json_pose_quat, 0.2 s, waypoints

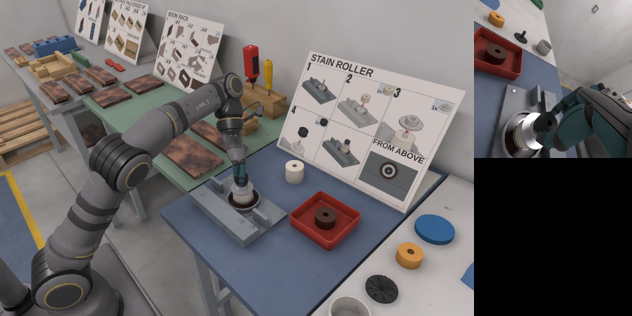R 488 -38 94, 0 0 -100, -60 -80 0, 17, tips 13 18 104, 13 59 105, 5 37 53. Base. Camera 119 -555 630, 46 65 -60, 77 -63 -9
{"arm": {"position": [0.488, -0.038, 0.094], "rotation": [0.002, 0.949, -0.315, 0.001], "gripper": 0.017, "thumb": [0.013, 0.018, 0.104], "index": [0.013, 0.059, 0.105], "middle": [0.005, 0.037, 0.053]}, "base": [0.000, 0.000, 0.000]}

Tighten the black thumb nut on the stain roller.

{"arm": {"position": [0.489, -0.039, 0.095], "rotation": [0.002, 0.969, -0.247, 0.002], "gripper": 0.015, "middle": [0.005, 0.038, 0.053]}}
